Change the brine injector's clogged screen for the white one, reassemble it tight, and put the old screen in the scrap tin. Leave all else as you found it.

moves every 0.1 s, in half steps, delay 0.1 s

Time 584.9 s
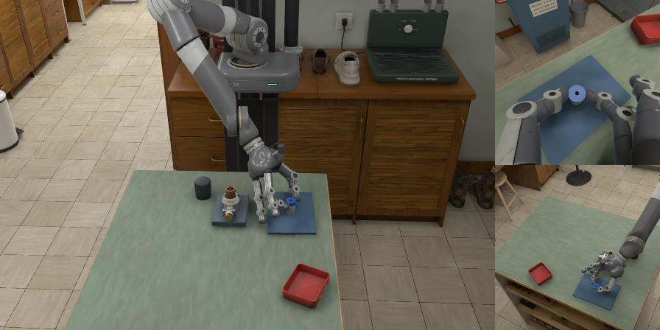C533 R526739565553571454435500424026t500473676i530595676m500522678r470601674e441613635

R500482500t500492500i500508496m500509500r500507496
R496468500500502500500i500517491m500509500r500513491
R488456502500506500500i500519489m500508500r500511492
R475444503500510500500i500516490r500510493
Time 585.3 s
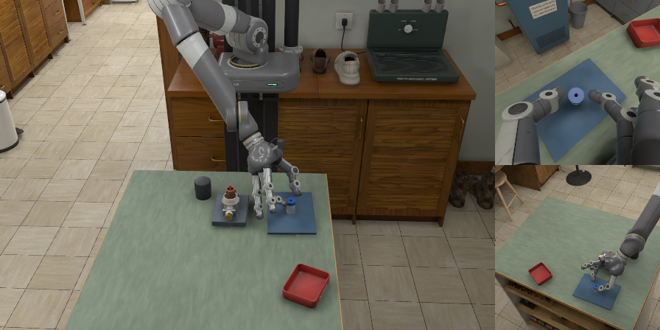C533 R526735565553571453434500425038t500467676i530602673m500529678r470607671e441610638

R463434502500516500500i500510492r500512491
R443434503500524500500i500509492r500511491
R431440505500530500500i500508493e515434566
R421454505501534498500e519442561
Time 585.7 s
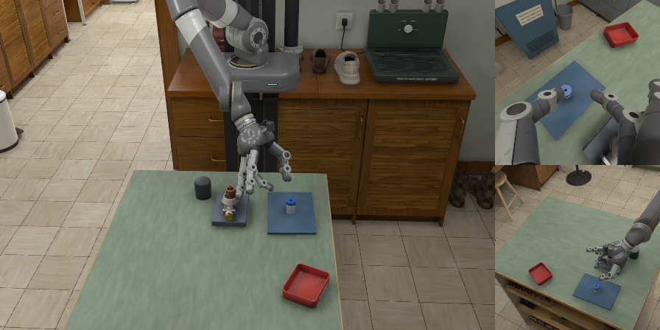C533 R515720566545571446423500436044t500465676i530619661m500533678r470621661e442597649

R417468504498536499500i500504497r500504496
R412486504500536500500r500504496
R415504503500536500500r500504496
R423518504500532500500r500503497
